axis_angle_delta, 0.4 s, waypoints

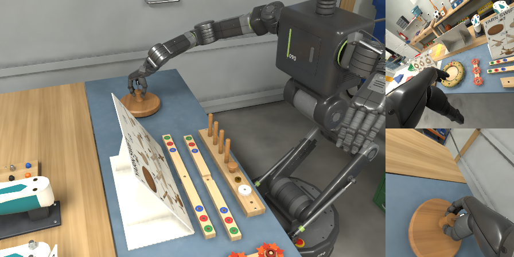R 546 -446 72, 1 0 -100, 59 -81 0, 21, tips 15 29 124, 24 64 125, 6 66 125, -10 42 57, -22 42 51. L 362 464 384, 0 0 -100, -96 -29 0, 96, tips 15 12 123, 21 -106 124, 4 -106 125, -13 -107 122, -28 -104 102. Base. Camera 990 865 852, -39 -72 -58, -88 48 0

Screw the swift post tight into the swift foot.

right position: 0.0 0.0 0.0; rotation: -0.01 0.15 -0.99 5.6; gripper: 2.1; thumb: 0.0 -0.1 0.0; index: 0.0 0.1 0.0; middle: 0.0 0.1 0.0; ring: 0.0 0.0 0.0; little: 0.1 0.0 0.0
left position: 0.1 0.0 -0.1
base: 0.0 0.0 0.0
